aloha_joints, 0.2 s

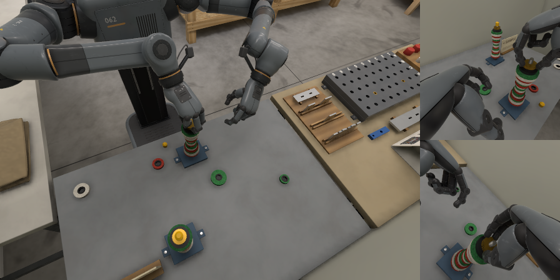R joints 95 52 -79 121 64 -75 83, 534 40 1024, 0 0 -100, 98 21 0, 24, tips 11 27 122, 25 65 124, 6 70 125, -13 40 59. L joints 36 79 -26 117 105 -58 29, 532 175 993, -29 -49 -82, -91 40 9, 39, tips 17 -8 116, 27 -84 117, 6 -43 75, -13 -40 66. Torso joints 589. Camera 872 -103 1555, -42 27 -87, 45 89 6
[0.627, 1.377, -0.453, 2.051, 1.838, -1.014, 0.512, 0.40, 0.017, -0.008, 0.116, 0.027, -0.084, 0.117, 0.006, -0.043, 0.075, -0.013, -0.040, 0.066, 1.658, 0.899, -1.383, 2.111, 1.119, -1.310, 1.455, 0.25, 0.011, 0.027, 0.122, 0.025, 0.065, 0.124, 0.006, 0.070, 0.125, -0.013, 0.040, 0.059, 0.589]

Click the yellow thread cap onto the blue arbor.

[0.633, 1.372, -0.458, 2.050, 1.832, -1.016, 0.517, 0.40, 0.017, -0.008, 0.116, 0.027, -0.084, 0.117, 0.006, -0.043, 0.075, -0.013, -0.040, 0.067, 1.688, 0.833, -1.400, 2.082, 1.122, -1.473, 1.698, 0.09, 0.019, 0.057, 0.112, 0.024, 0.053, 0.120, 0.006, 0.051, 0.117, -0.013, 0.041, 0.057, 0.589]
